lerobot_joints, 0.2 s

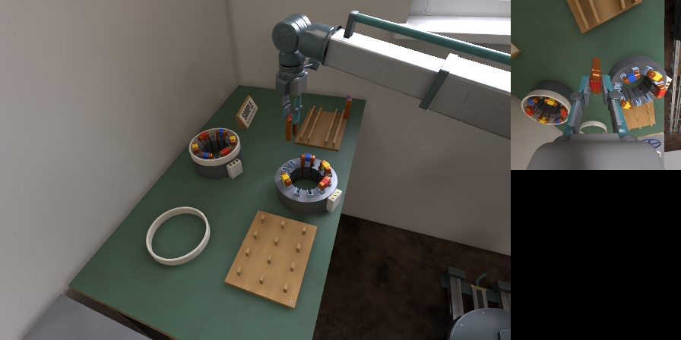R joints 14 98 192 192 0 -98 97, 861 -211 162, 0 -1 -100, -93 37 -1, 19. Torso joints 581. Base. Camera 664 434 620, 33 -63 -70, -92 -38 -9
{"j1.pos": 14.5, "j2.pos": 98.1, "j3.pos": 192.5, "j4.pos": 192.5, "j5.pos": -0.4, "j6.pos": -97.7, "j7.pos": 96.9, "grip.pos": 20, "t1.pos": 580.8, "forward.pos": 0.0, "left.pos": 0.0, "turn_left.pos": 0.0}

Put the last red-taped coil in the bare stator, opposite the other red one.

{"j1.pos": 9.9, "j2.pos": 98.4, "j3.pos": 177.9, "j4.pos": 177.9, "j5.pos": -0.2, "j6.pos": -98.5, "j7.pos": 100.0, "grip.pos": 14, "t1.pos": 580.8, "forward.pos": 0.0, "left.pos": 0.1, "turn_left.pos": 0.0}
